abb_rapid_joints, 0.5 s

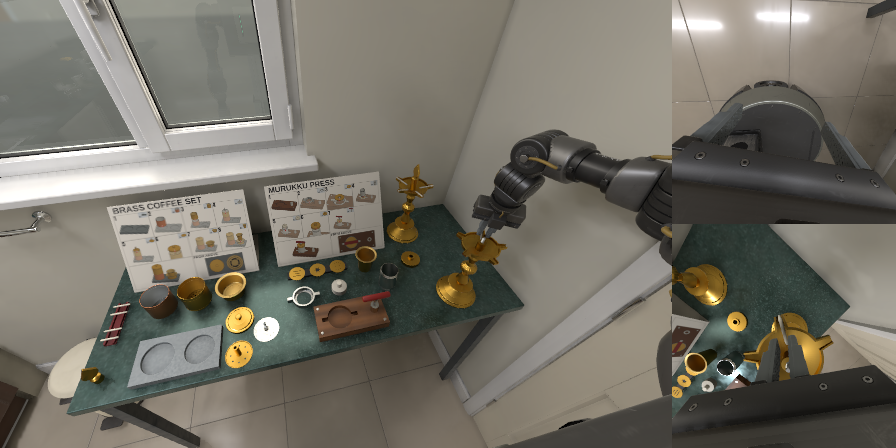R joints 86 57 -96 72 -72 -9 -39, 577 -554 1067, 18 -12 -98, -59 -81 0, 13. L joints -16 10 -28 24 1 1 -73, 15 312 523, 11 -2 -99, 97 -21 11, 110. Torso joints 924. Base. Camera 131 -18 1624, 71 -16 -69, -22 -98 0
T_ROB_R: MoveAbsJ [85.8,57.1,-96.4,72.4,-71.9,-8.6,-39.2], vmax, fine, tool0;
T_ROB_R: g_MoveTo 12.8;
T_ROB_L: MoveAbsJ [-16.1,9.8,-28.0,23.6,1.1,1.3,-72.8], vmax, fine, tool0;
T_ROB_L: g_MoveTo 110.0;
Set_torso [924.0];
Set_base [0.0,0.0,0.0];

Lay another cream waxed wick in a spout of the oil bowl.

T_ROB_R: MoveAbsJ [95.5,63.9,-99.1,99.4,-74.8,-13.9,-34.2], vmax, fine, tool0;
T_ROB_L: MoveAbsJ [-15.9,9.7,-28.0,23.4,1.0,1.4,-72.8], vmax, fine, tool0;
